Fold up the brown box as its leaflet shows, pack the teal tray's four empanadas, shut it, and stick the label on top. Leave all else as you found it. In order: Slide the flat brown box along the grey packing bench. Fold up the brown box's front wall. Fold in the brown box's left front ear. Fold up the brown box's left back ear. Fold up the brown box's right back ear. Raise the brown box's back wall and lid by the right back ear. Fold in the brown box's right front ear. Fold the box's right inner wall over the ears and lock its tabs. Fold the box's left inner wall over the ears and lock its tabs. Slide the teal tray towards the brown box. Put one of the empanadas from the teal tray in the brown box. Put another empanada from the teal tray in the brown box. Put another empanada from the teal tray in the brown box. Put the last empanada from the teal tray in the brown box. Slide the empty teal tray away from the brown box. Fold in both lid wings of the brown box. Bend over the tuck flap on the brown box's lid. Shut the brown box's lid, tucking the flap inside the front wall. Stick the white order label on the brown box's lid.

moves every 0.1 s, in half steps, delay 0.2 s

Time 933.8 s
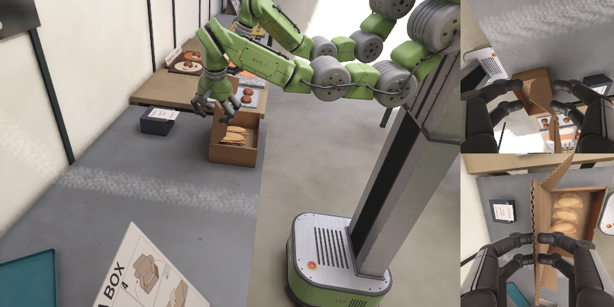C535 R501597525465594504593535490000t519493630i518507630m482507630r482492631e587576534 L494606455503596526408493539041t519528631i518471631m482471631r482529631e566566442

R521508499504500538500
R518510501504500540500
R515514500504500540500
R512514501504500540500
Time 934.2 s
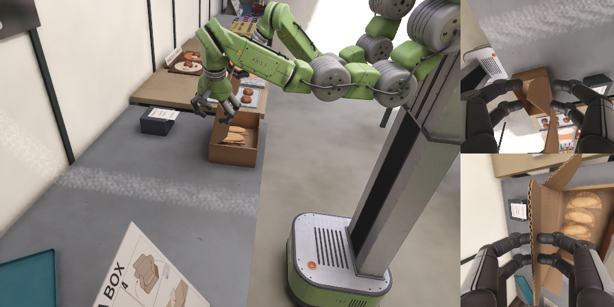C535 R505598525442581506581558491000t519493630i518507630m482507630r482492631e601590535 L494606455503596526408493539041t519528631i518471631m482471631r482529631e566566442

R513516499504498540500
R512518501504500540500
R510520501504500540500
R508520500504500540500
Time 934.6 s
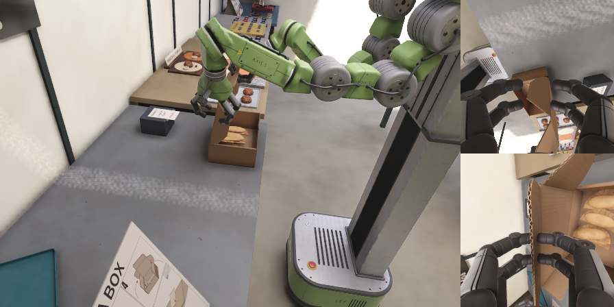C535 R507600525422563508562578493000t519493630i518507630m482507630r482492631e616601537 L494606455503596526408493539041t519528631i518471631m482471631r482529631e566566442

R508520500504500540500
R508522502504500540500
R506522502504500540500
R504522501505500543500t499516488i500476482r500526479
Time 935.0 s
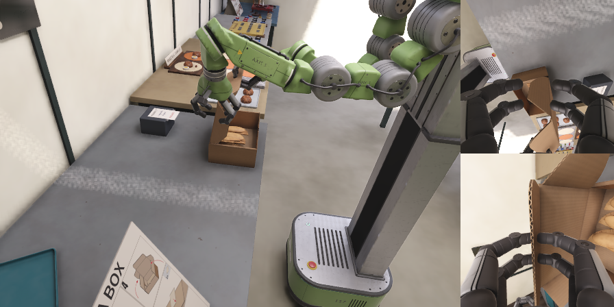C535 R508602524409539510539592496000t519493630i518507630m482507630r482492631e631608540 L494606455503596526408493539041t519528631i518471631m482471631r482529631e566566442

R504522501505500543500
R503524503504500540500
R501522502504500540500
R499522502504498538500
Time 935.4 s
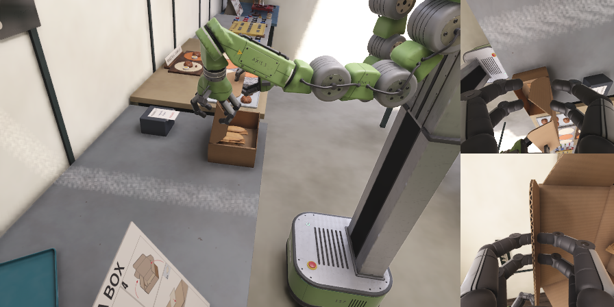C535 R509605525401512511512599499000t518493630i518507630m482507630r482492631e641611544 L494606455503596526408493539041t519528631i518471631m482471631r482529631e566566442

R498524499504498538500
R496524501504500538500
R496522501504500538500
R494520500504500538500
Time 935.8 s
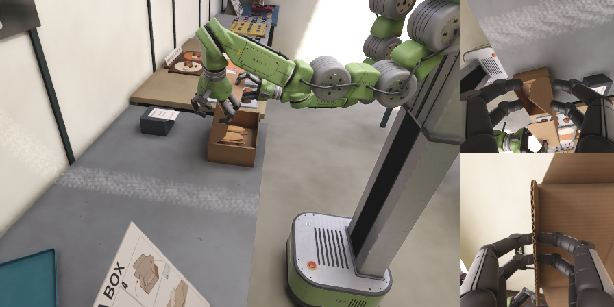C535 R509607525401489511489599502000t518493630i518507630m482507630r482492631e644614544 L494606455503597526408493539041t519528631i518471631m482471631r482529631e566566442

R494520500504498540500
R492520500504498540500
R492520498504498538500
R494512498504498526500
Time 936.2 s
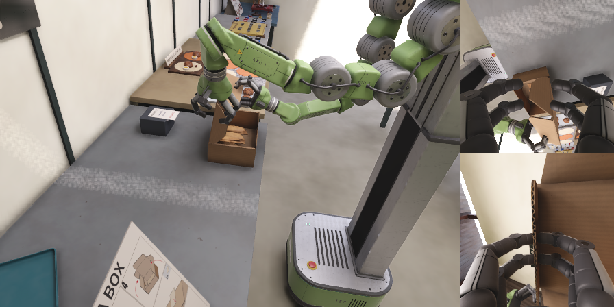C535 R508611525409460510460591505000t518493630i518507630m482507630r482492631e637615542 L494606455503597526408493539041t519528631i518471631m482471631r482529631e566566442

R499506498
hold
hold
R503496503498502485500t500513490i500480486m500479485r500522483
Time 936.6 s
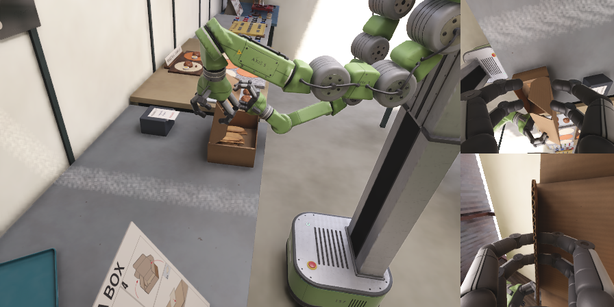C535 R507612525416447508447585506000t518493630i518507630m482507630r482492631e628614539 L493606455503597526408493539041t519528631i518471631m482471631r482529631e566566442

R505490503495502470500t500505497i500492496m500491495r500509495
R508486502495500464500t500499500i500499500m500500501r500500501
R510484503496500462500i500500499m500500501r500500501
R512482503496500462500t500499500i500501500m500501500r500499500
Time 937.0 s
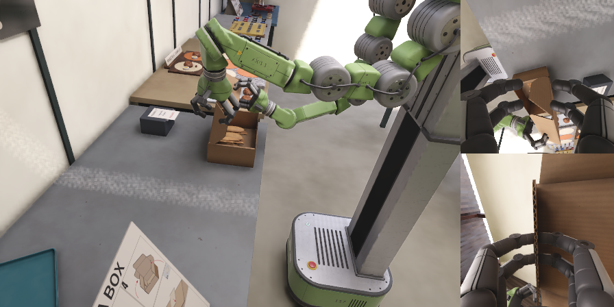C535 R508611525410459510459591505000t518492630i518506631m482507631r482492631e633615541 L494606455503596526408493538041t519528631i518471631m482471631r482529631e566566442

R512478501496500462500t500501499i500500499m500500499r500501499
R515476500497500464500t500499499i500503500m500503499r500499499
R518474501496500466500m500503499r500499499
R520474501497500464500t500493499i500509500m500509499r500493498
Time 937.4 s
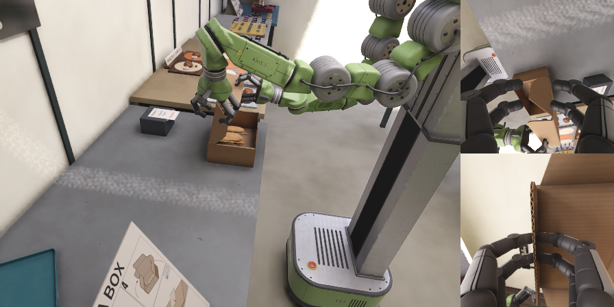C535 R509609525402482511482598502001t518490631i518507631m482507631r482490632e643615544 L494606455503596526408493539041t519528631i518471631m482471631r482529631e566566442

R521474499496500462500t500497499i500502500m500502500r500497498
R521476497496498460500t500493500i500506500m500506500r500494499
R519480499496498460500t500499500i500502500m500502500r500499500
R515482504496498462500t500494500i500507500m500507500r500494500
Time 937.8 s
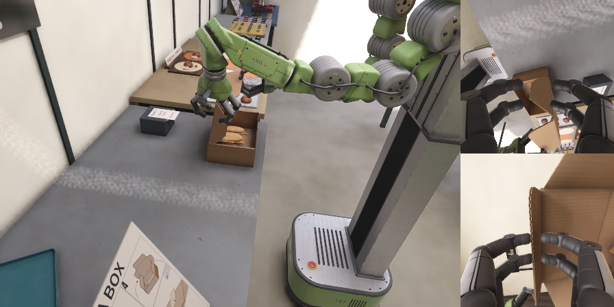C535 R513603525401510511510599498012t518485630i518513631m482513630r482486630e646613545 L494606455503596526408493539041t519528631i518471631m482471631r482529631e566566442

R514486508496498462500t500500501i500502500m500502500r500499500
R513486512494498461500t500496500i500505500m500505500r500495500
R513488514494498461500t500500501i500501500m500501500r500499500
R512490518494498461500t500497500i500504500m500504500r500497500
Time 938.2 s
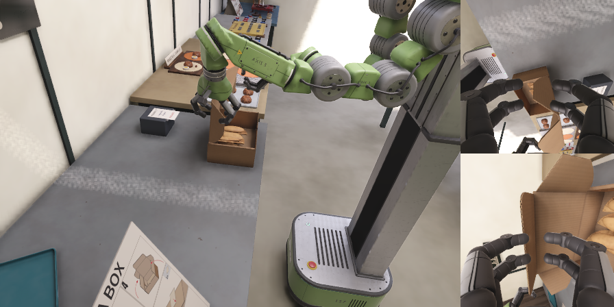C535 R516601526406533509533594496020t518481630i518518631m482518630r482482630e642610544 L494606455503596526408493539041t519528631i518471631m482471631r482529631e566566442

R511492520494498459500t500499500i500501500m500501500r500499500
R512492526494498459500t500498500i500503500m500503500r500498500
R513494530494498461500i500501500m500501500
R512498534494498461500t500498500i500502500m500502500r500498500
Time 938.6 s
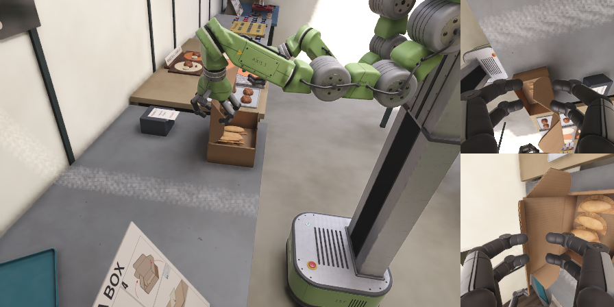C535 R518600529421561505560579493025t518479631i518520631m482520630r482479630e632606541 L494606455503596526408493539041t519528631i518471631m482471631r482529631e566566442

R509496535494498461500
R505498545493494463500t500498500i500502500m500502500r500498500
R503502559492488467500t500499500r500499500
R502506581489482472500t500498500i500502500m500502500r500498500
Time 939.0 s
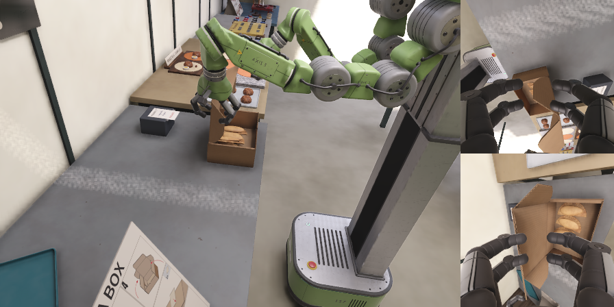C535 R521599536439580501579560491029t518477631i518522631m482522631r482478630e620599541 L494606455503596526408493539041t519528631i518471631m482471631r482529631e566566442

R502508602487480478500t500499500m500501500r500499500
R501510614487480480500t500498500i500503500m500502500r500497500
R499516615487480480500t500499500i500501500m500501500r500499500
R484530601491476479500t500497500i500503500m500504500r500496500
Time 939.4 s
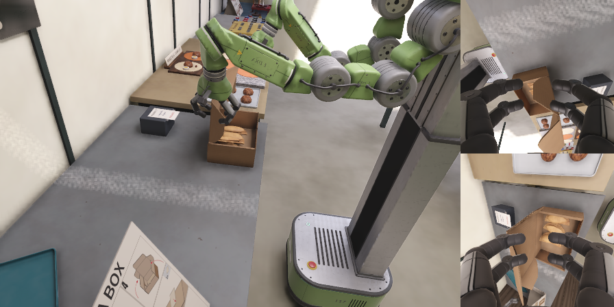C535 R521601553456589488590544498032t518476631i518524631m482524631r482476630e611592548 L493606455503596526408493539041t519528631i518471631m482471631r482529631e566566442

R468546583497472479500t500499500i500501500m500501500r500499500
R464552561501474482500t500496500i500504500m500504500r500497500
R467546547502480486500r500498500
R479528524502488492500
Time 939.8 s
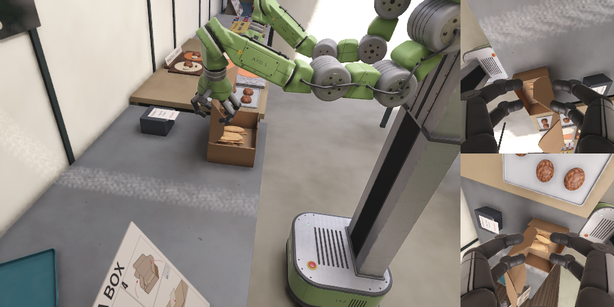C535 R517609573474594476595530512037t518474631i518526631m482527631r482473631e600584560 L494606455503597526408493538041t519528631i518471631m482471631r482529631e566566442

R494510507m500501500
R503502497
hold
R501500496502500501500 L502498501
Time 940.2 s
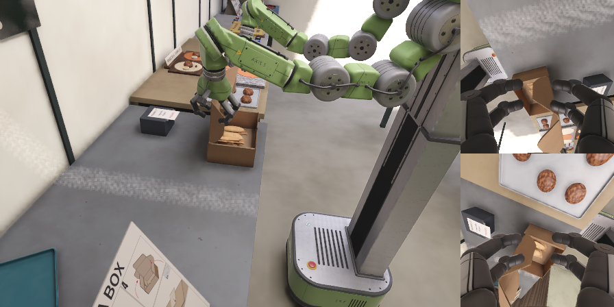C535 R513614578481595475595524520042t518471631i518529631m482529631r482472631e592581565 L493606455503597526408493539041t519528631i518471631m482471631r482529631e566566442

R482504483501498496500 L491510518499502502500
R458508464500496492500 L481524541501506504500
R439510449499494487500 L470536558500510506500
R430512443499494487500 L466542566500510506500
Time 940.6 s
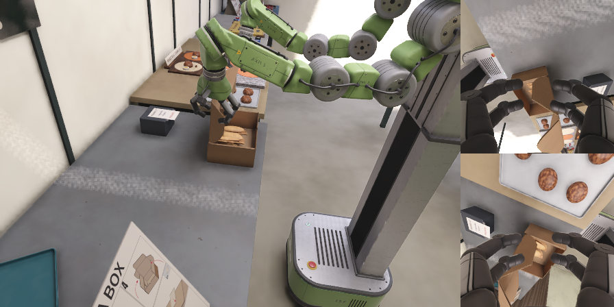C535 R511614576482595475595523521043t518471631i518529631m482529631r482471631e591581564 L493607458503597526408492540041t519528631i518471631m482471631r482529631e566567443

R437510447501496490500 L470538560500508506500
R452506454500496492500 L479528550502508507500
R481502462 L500514539
R510498463 L521504530
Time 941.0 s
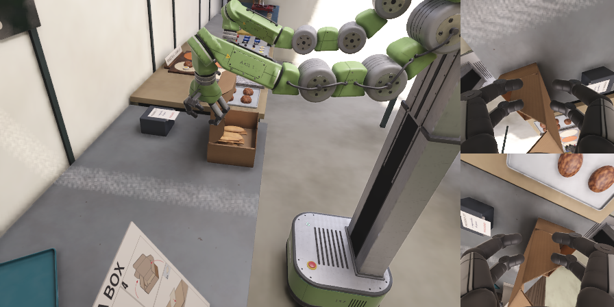C535 R499617566491596474596515524043t518471631i518529631m482529631r482471631e578573561 L486615469502597526411490545041t519529631i518471631m482471631r482529631e561570449

R528498464 L534500527499500502500
R528498464 L536498528
R522500464 L531500531499500502500
R517502465499500502500 L525502531501500502500
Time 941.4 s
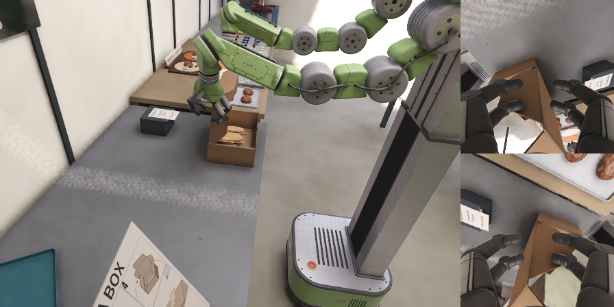C535 R498618558493596474596513525043t518471631i518529631m482529631r482471631e577572558 L488617476500596526413487547041t519529631i518471631m482471631r482529631e564573452

R526508472501500511500e538546483 L532508521503500511500e509510506
R544514482504500524500e527540491 L546514506504500524500e574562494
R556520490504500532500e591588484 L559520497504498534500e555552494
R562522493503500536500 L562524493505498536500
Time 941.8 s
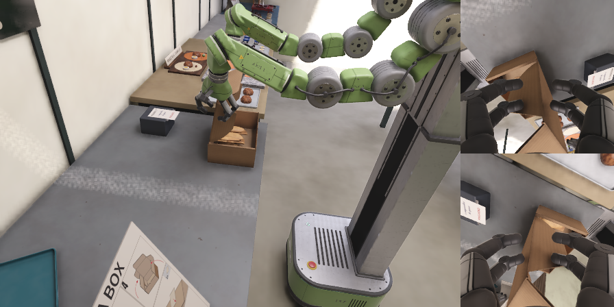C535 R503619552488596475595518525043t518471631i518529631m482529630r482471631e582578554 L494618481495596527414483547041t519529631i518471631m482471630r482529631e570577454

R560530493502500533500 L557528494504500534500
R549536494503500528500 L551534493505500530500
R539544494504500517500 L539540494504500517500
R530544495 L530542495
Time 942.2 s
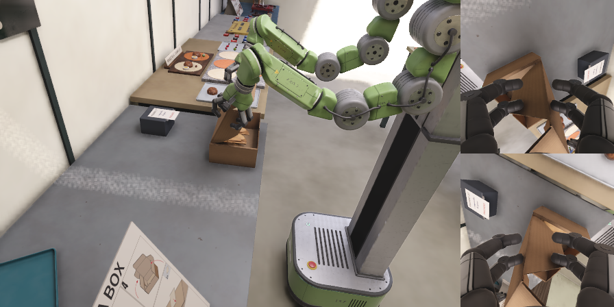C535 R514623550466591477588539526043t518471631i518529631m482529631r482470631e602595551 L505623480472591530420461546041t519529631i518471631m482471631r482529631e591592451

R519532497 L519530499499500502500
Rm500499500r500502500
hold
hold
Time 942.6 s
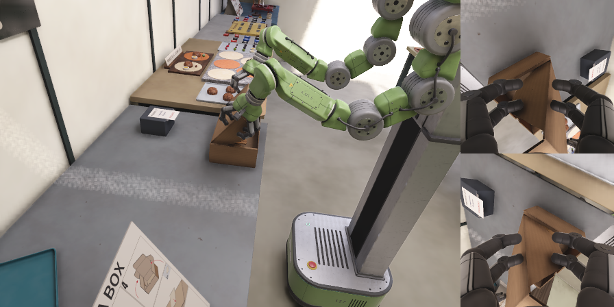C535 R519630549461590478586544527043t518471631i518529631m482530631r482470631e613602549 L510630480467589531423456546041t519529631i518471631m482471631r482529631e603599449

R511510505r500503500 L511510499
R518520509 L517520498m500501500
R521528507 L519526497
R518526503r500504499 L515524498
R510518501 L511516499m500502500
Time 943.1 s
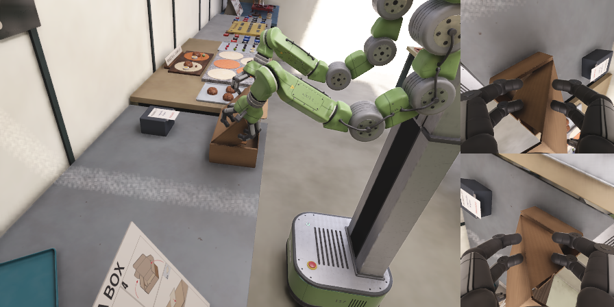C535 R520632550461590478586543527043t518471631i518529631m482529631r482469631e615603549 L512632479467589531423456546041t519529631i518471631m482470631r482530631e605600449

R506510502500502500500r500505499
hold
L499498502m500502499r500499500
R503498503501500498500t500499500i500501500m500502500r500503500
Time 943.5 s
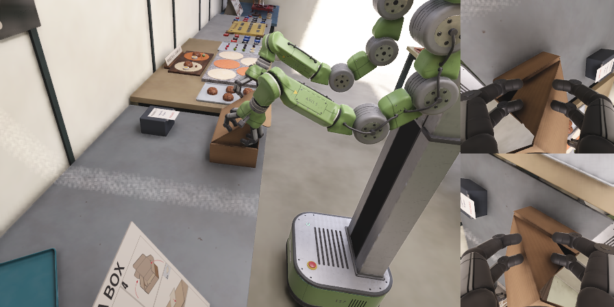C535 R522635550461589478586544526043t518471631i518529631m482529631r482470630e618604548 L514636479467589531423456546041t519529631i518471631m482470631r482530631e607601448

R506476510500506492500 Lm500503499
R510450517498514483500t500498500i500502500m500503500r500501500
R513430522498520477500t500498500i500502500r500498500
R513426520498522475500r500496500
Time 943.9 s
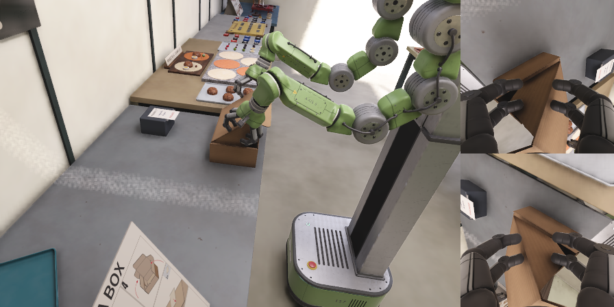C535 R523634551463590479587542524044t518470631i518530631m482530631r482472631e617604549 L513635479467589531423456546041t519529631i518471631m482471631r482529631e607601449

R512436503500520475500t500497503i500504503m500503503r500494503
R513450481502518478500
R514464456503518480500t500496506i500505506m500505506r500494506
R513476441506516483500t500499502i500502503m500502503r500497503
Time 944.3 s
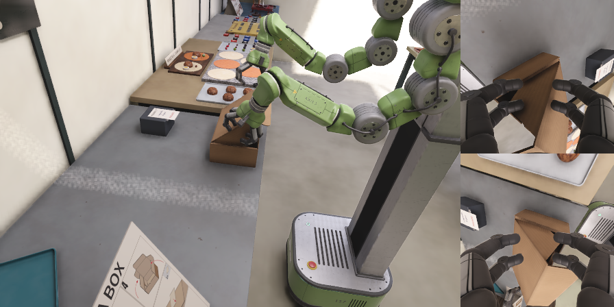C535 R525621554475595482596527511048t518468631i518532632m482532631r482469631e609594550 L513635479467589531423456546041t519529631i518471631m482471630r482530631e607601449

R513482433508516484500t500496506i500504506m500504506r500495506
R515482436506516483500t500499501i500501501m500501501r500499501 Lr500498500
R514482439506514485500t500495506i500504505m500504506r500496506 Lm500501500
R512486447505512487500i500503504 Lr500497499
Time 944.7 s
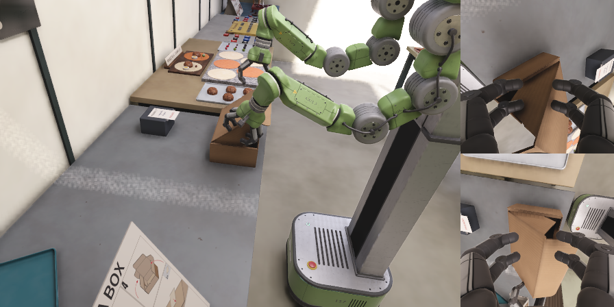C535 R528616545484598488599516501056t518465636i518536636m482536636r482463636e607587546 L513635479467589531423456546041t519529631i518471631m482472630r482530631e607601449

R508492469
R505496489
Re506472500
R502498501500500500500 Lm500500499r500496499
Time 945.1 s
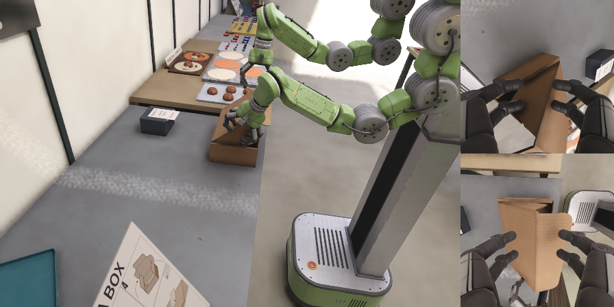C535 R530613534493600494599506492065t518460642i518541642m482541642r482459642e605581541 L513635479467589531423456546041t519529631i518471631m482472630r482530631e607601449

Lm500500499
Lm500500499
Lm500500501
hold
R502500501
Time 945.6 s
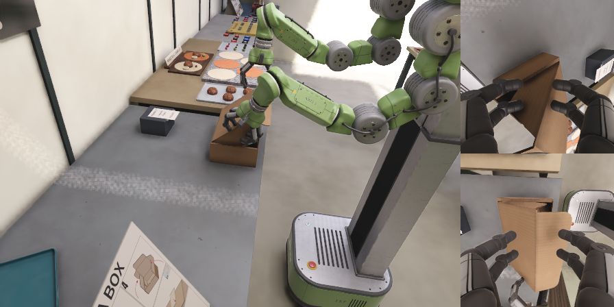C535 R530613533494600494599506492066t518460642i518541643m482541643r482459643e605581541 L513635479467589531423456546041t519529631i518471631m482471630r482530630e607601449

R500502500
Lr500496500
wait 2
R501506473502502494500 Lr500496499
R498514444503504488500
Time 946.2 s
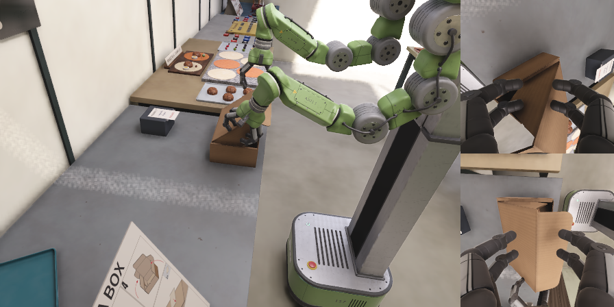C535 R530613533494600494599506492066t518460642i518541643m482541643r482459643e605581541 L513635479467589531423456546041t519529631i518471631m482471631r482529631e607601449

R495518424504504485500
R494520420505504483500
R494522420505502483500 Lm500501499
R495528424505502483500
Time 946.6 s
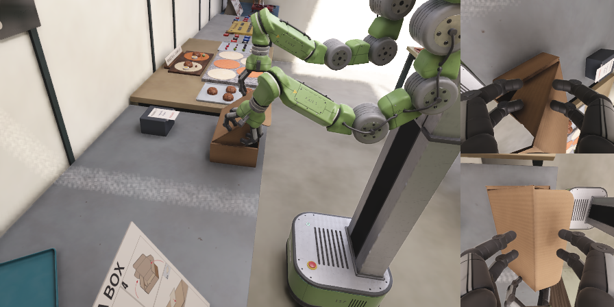C535 R529616522502600496599497489066t518460642i518541643m482541643r482459643e601578537 L513635479467589531423456546041t519529631i518471631m482470631r482529631e607601449

R496532437500502484500 Lm500502499
R495534455498502485500 Lr500497499
R497522479
hold
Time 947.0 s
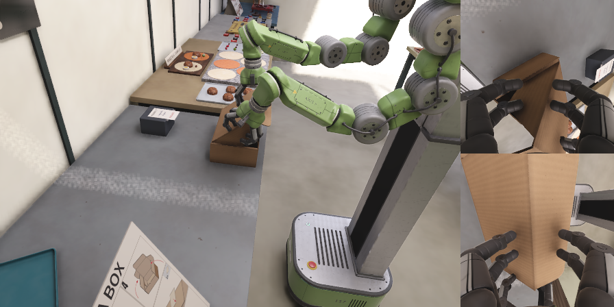C535 R528622509514599499598486488066t518460642i518541643m482541643r482459643e593574530 L513635479467589531423456546041t519529631i518471631m482470631r482529631e607601449

R504500501
Lr500498500
Rr500501500
L502498501501498498500r500499500
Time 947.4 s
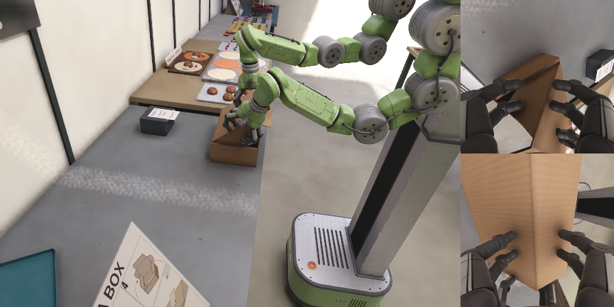C535 R528625506517598498598483487066t518460642i518541643m482541643r482458643e591574529 L513636479467589530423456546041t519529631i518471631m482470631r482528630e607601449

L499502496503488490500m500503500
Rt501499500 L498506491506476483500
L497508489507470479500r500501500
L495510488508470477500
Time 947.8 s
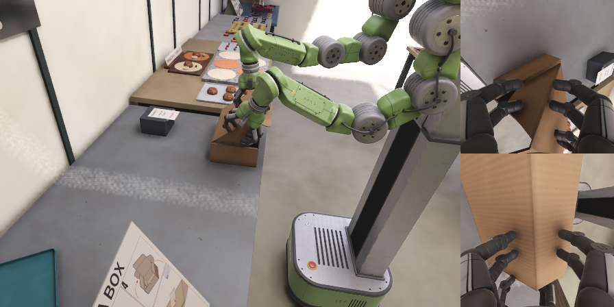C535 R528625506517599498598483487066t518460642i518541643m482541643r482458643e591574529 L513636478469590530419459541041t519529631i518471631m482471630r482527630e606601449

L495510488508470477500m500499500r500502500
L497508487508470477500m500498500
Rr500501500 L497506487508470477500
L497510487508470477500
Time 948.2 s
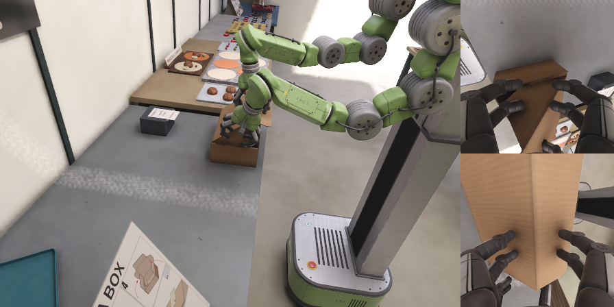C535 R528625506517599497598483488067t519459642i518541643m482541643r482459642e591574529 L512638476478593530406471520041t519529631i518471631m482473630r482528630e602598449

Rr500502500 L495512488508470477500
L496518491507472479500
L498524499506478483500
L502536509504484486500
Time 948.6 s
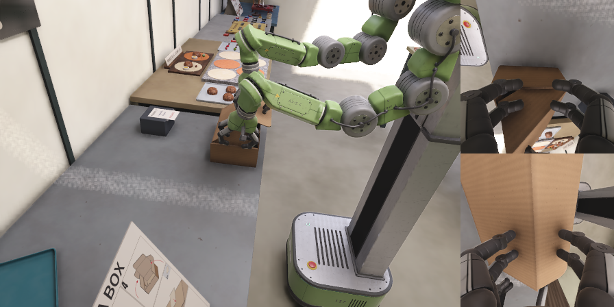C535 R528625506517599497598483488067t519459642i518541643m482541643r482459642e591574529 L511641473486594531401486498041t519529631i518471631m482471630r482529630e596595448

L503544513502490494500
L505546514
L504530509
hold
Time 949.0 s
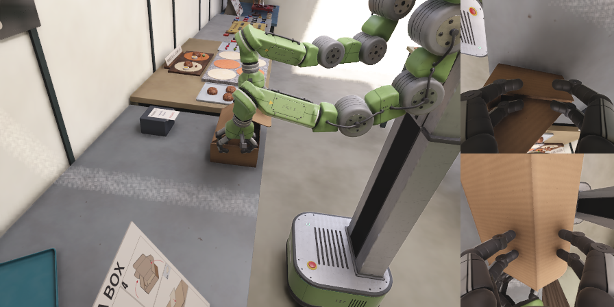C535 R528625506517599498598483487067t519459642i518541643m482541643r482459642e591574529 L511648474491594533401495488041t519529631i518471631m482471630r482529630e594595448

Rr500502501 Lm500499502
hold
R499502502499500502500
R498512501501500513500 Lm500498503
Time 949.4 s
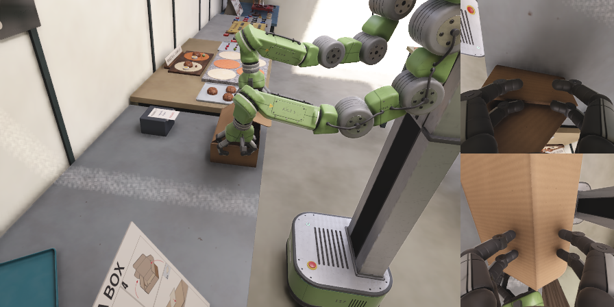C535 R528624506517599498598483487067t519459642i518541643m482541643r482459643e591574529 L511651475490594533401494488041t519529631i518471631m482472629r482529630e594596448

R493522502504500526500r500501500
R484530504505498530500 Lm500498504
R476532504504498524500i500499500r500500499
R467534506r500499499 L501506502
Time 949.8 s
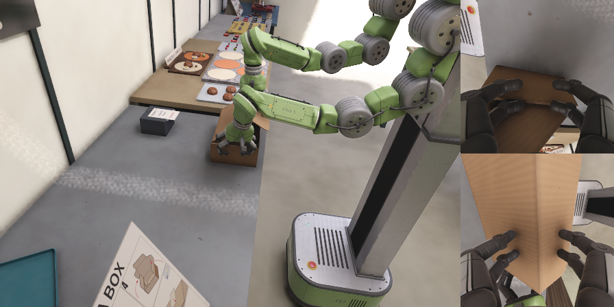C535 R527627506508600498599492487067t519459642i518542643m482542643r482460643e594579529 L511651475490594533401494488041t519529631i518471631m482472629r482529630e594596448

R465532507499500502500i500498500 Lm500496504
R474522506i500497500m500497500
Ri500495500r500499500
Rm500494500 Lm500495504
